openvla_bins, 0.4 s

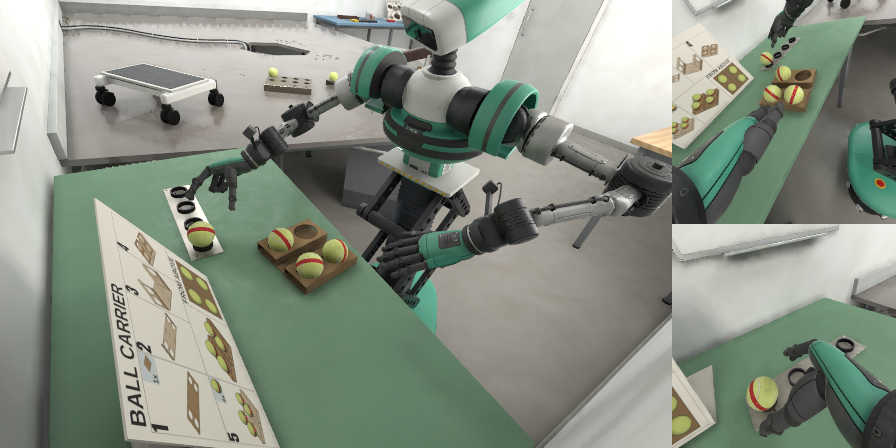R -318 -60 863, -28 95 -14, -95 -25 17, 96, tips 15 -12 123, 24 106 124, 7 106 125, -10 40 66, -21 40 59. L 202 89 747, 0 59 80, 99 10 -7, 29, tips 55 -104 74, 27 -144 96, 4 -153 102, -18 -145 98, -39 -123 85. Base. Camera 613, 10 -79 -60

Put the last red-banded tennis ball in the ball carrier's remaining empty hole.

121 156 125 128 128 128 223 128 139 130 128 122 129 127 121 128 128 128 128 128 128 128 128 128 128 128 128 128 78 128 128 128 128 128 128 128 128 128 128 128 128 128 128 128 128 128 128
